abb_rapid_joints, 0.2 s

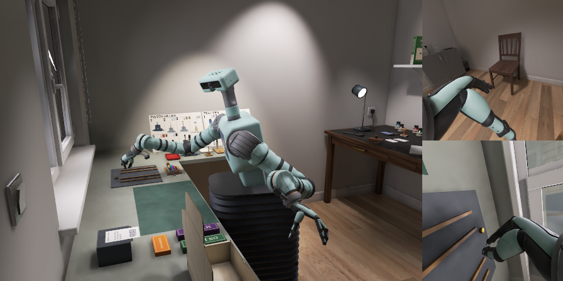R joints 49 41 -18 90 47 -91 25, 655 -314 68, 16 -46 -87, 94 34 -1, 3, tips 12 27 105, 14 49 107, 5 37 61. L joints -40 7 77 138 55 -118 147, -48 628 116, 23 52 -82, 91 -42 -2, 81, tips 13 10 103, 18 -89 104, 3 -90 105. Torso joints 170. Base. Camera 316 1463 649, -9 -97 -24, -100 9 -2
T_ROB_R: MoveAbsJ [49.3,40.6,-18.1,89.9,47.5,-91.0,24.9], vmax, fine, tool0;
T_ROB_R: g_MoveTo 2.8;
T_ROB_R: Set_thumb [12.2,27.5,104.5];
T_ROB_R: Set_index [13.6,49.2,106.9];
T_ROB_R: Set_middle [5.4,36.6,60.7];
T_ROB_L: MoveAbsJ [-40.4,6.9,76.5,138.0,54.7,-117.6,147.0], vmax, fine, tool0;
T_ROB_L: g_MoveTo 80.6;
T_ROB_L: Set_thumb [12.7,10.3,103.3];
T_ROB_L: Set_index [17.8,-89.0,104.3];
T_ROB_L: Set_middle [3.4,-89.5,105.2];
Set_torso [170.3];
Set_base [0.0,0.0,0.0];

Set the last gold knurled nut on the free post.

T_ROB_R: MoveAbsJ [50.3,42.3,-19.2,85.2,51.4,-80.6,12.0], vmax, fine, tool0;
T_ROB_R: g_MoveTo 17.9;
T_ROB_R: Set_thumb [12.1,17.9,104.4];
T_ROB_R: Set_index [13.0,60.6,106.1];
T_ROB_R: Set_middle [5.4,36.7,62.0];
T_ROB_L: Set_thumb [12.7,10.2,103.3];
T_ROB_L: Set_middle [3.4,-89.4,105.3];
